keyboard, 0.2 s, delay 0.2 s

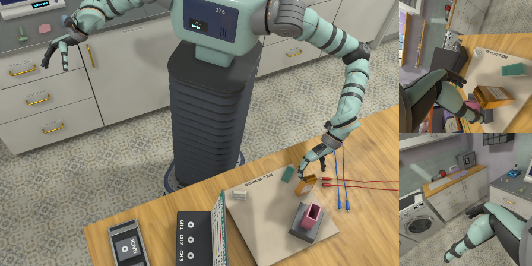R -437 781 814, -22 58 -78, -85 28 44, 81, tips 13 -10 103, 18 89 104, 3 90 105. L 403 1021 581, 13 92 -36, 94 0 34, 72, tips 13 3 105, 18 -82 105, 3 -81 105. Base. Camera 2040, 2 81 58, 100 -2 0

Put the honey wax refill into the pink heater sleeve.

L> f12 x12 thumb 0 -2 0 index 0 3 0 middle 0 3 0
